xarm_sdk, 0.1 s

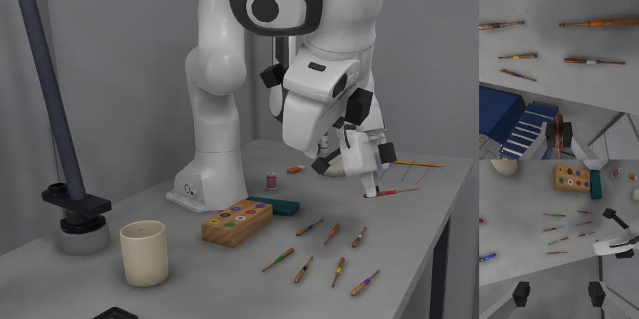R 517 100 1129, -30 31 -90, -4 94 33, 69. L 489 323 970, 33 -17 -93, -18 96 -23, 8. Camera 883 -529 1296, -62 73 -27, 77 64 -4
right.set_servo_cartesian([516.6, 99.6, 1129.0, 159.8, -15.9, -172.1])
right.set_gripper_position(734)
left.set_servo_cartesian([488.6, 322.9, 970.1, -165.8, 16.6, -165.4])
left.set_gripper_position(82)

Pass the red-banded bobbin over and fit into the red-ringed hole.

right.set_servo_cartesian([520.0, 119.4, 1126.9, 154.1, -19.4, -169.4])
right.set_gripper_position(386)
left.set_servo_cartesian([483.8, 312.4, 988.0, -164.0, 22.3, -178.2])
left.set_gripper_position(0)
